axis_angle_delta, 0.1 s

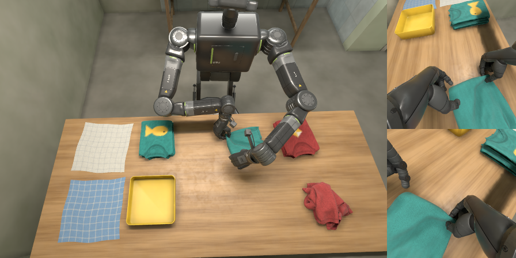R 387 36 18, 14 54 -83, 36 -81 -46, 0, tips 16 37 123, 16 56 124, 6 45 62, -10 43 56, -22 42 51. L 507 80 88, -45 21 -87, -33 87 38, 25, tips 15 -19 124, 15 -75 125, 6 -43 74, -10 -40 66, -21 -39 59. Base. Camera 836 -125 1074, -42 -2 -91, -3 100 -1

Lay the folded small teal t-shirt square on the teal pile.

right position: 0.0 0.0 -0.1; gripper: 0.0; thumb: 0.0 0.6 -0.2; index: 0.1 -0.6 -0.2; middle: 0.0 0.0 0.1; ring: 0.0 0.0 0.0; little: 0.0 0.0 0.0
left position: 0.3 -1.0 -0.4; rotation: 0.94 0.34 0.00 2.2; gripper: 2.6; thumb: 0.0 0.0 0.0; index: 0.0 -0.1 0.0; middle: 0.0 0.0 0.0; ring: 0.0 0.0 0.1; little: 0.0 0.0 0.0
base: 0.0 0.0 0.0
